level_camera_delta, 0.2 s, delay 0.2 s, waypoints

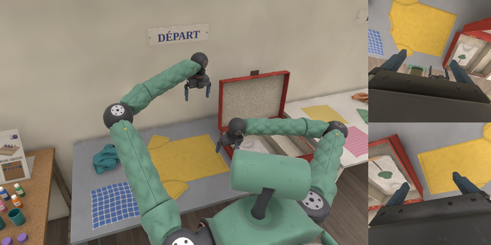R 255 981 1012, -9 97 25, -95 0 -32, 110. L 82 740 1164, 0 100 0, 95 0 32, 110. Base. Camera 1192, 1 62 78, 100 -1 0

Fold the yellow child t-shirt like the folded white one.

R500520500499500500486 L480560450500500500486 B500500500
